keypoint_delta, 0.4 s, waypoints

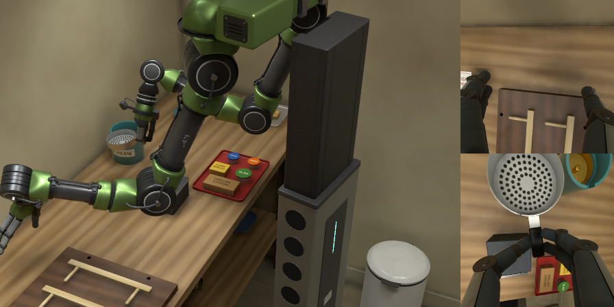R -272 1158 1829, -8 97 25, 27 -22 94, 12, tips 0 -15 144, 12 14 146, -12 13 146. L -575 1194 1389, -37 93 -1, 43 18 88, 126, tips 0 75 145, 12 -74 147, -12 -74 147. Base. Camera 1355, 0 56 83, 100 0 0

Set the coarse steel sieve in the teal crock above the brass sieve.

R490514664507498509498503488t500527485i500478489m500478489 L500500500 B500500500
